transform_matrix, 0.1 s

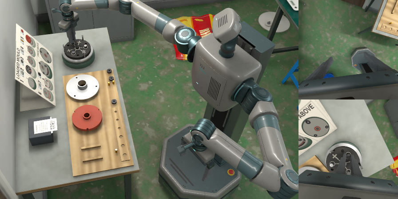R 428 -843 113, 0 0 -100, -92 -40 0, 16. L 470 282 294, 0 0 -100, 0 -100 0, 128. Base. Camera 1064 694 1608, -39 -48 -79, -80 60 3
right matrix: 0.403 -0.915 0.001 0.428 -0.915 -0.403 0.001 -0.843 0.000 -0.001 -1.000 0.113; gripper: 0.016
left matrix: 1.000 0.000 -0.001 0.470 0.000 -1.000 0.002 0.282 -0.001 -0.002 -1.000 0.294; gripper: 0.128
base: 0.000 0.000 0.000

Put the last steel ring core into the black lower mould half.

right matrix: 0.403 -0.915 0.001 0.429 -0.915 -0.403 0.001 -0.843 0.000 -0.001 -1.000 0.108; gripper: 0.000
